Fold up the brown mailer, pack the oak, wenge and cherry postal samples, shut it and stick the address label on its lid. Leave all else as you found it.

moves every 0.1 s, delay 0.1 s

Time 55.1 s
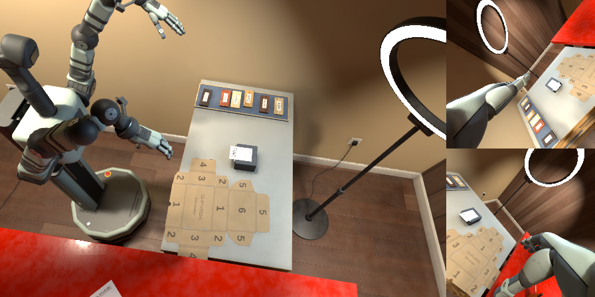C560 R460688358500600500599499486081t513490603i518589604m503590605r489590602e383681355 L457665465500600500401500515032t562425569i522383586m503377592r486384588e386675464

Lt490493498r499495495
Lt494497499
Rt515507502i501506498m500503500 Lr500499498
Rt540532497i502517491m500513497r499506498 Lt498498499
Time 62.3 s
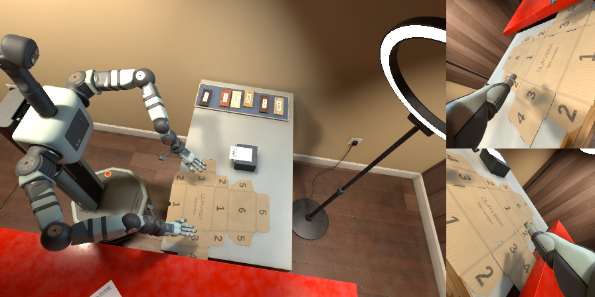C560 R471806323500600500600500506024t547587562i522618585m504629585r485622582e383735301 L478807403496600503407495537023t546412562i522382585m503371586r485379582e431726467

L497498497e501507502
L498498499499499499500
hold
hold
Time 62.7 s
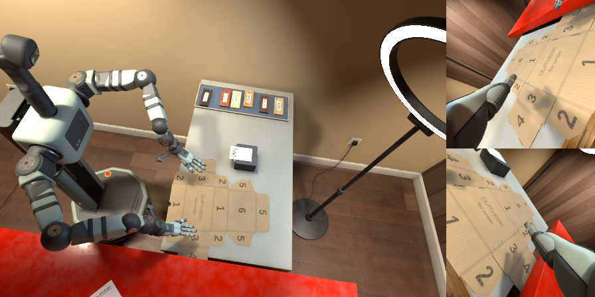C560 R471806323500600500600500506024t547587562i522618585m504629585r485622582e383735301 L478806402500600500406500534023t546412562i522382585m503371586r485379582e431729468

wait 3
L498499502
hold
L499498502
hold
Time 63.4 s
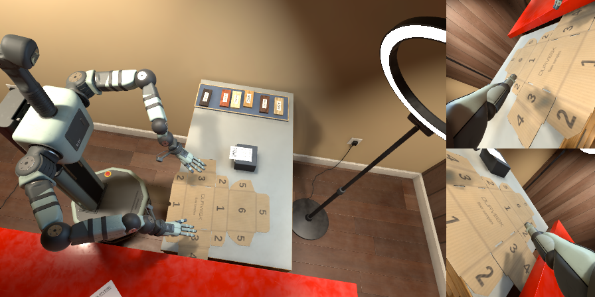C560 R471806323500600500600500506024t547587562i522618585m504629585r485622582e383735301 L477806402500600500406500534023t546412562i522382585m503371586r485379582e431729469

hold
R499521499 L498517501
R500543497 L498534500
R500551496499500500500 L498542499499501500500
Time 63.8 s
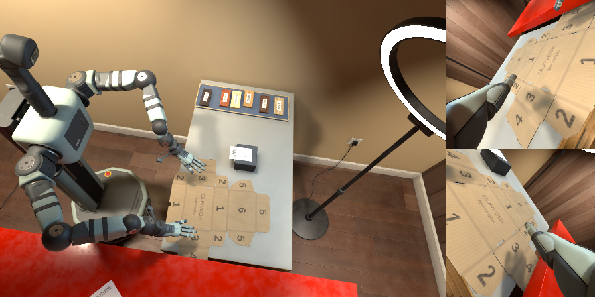C560 R471815322500600500600500506024t547587562i522618585m504629585r485622582e385739302 L477813402500600500406500534023t546412562i522382585m503371586r485379582e432732468

R500544497 L499539499
R498534500 L498534500
R498523501 L497527501e501522496
R498512501 L497521501
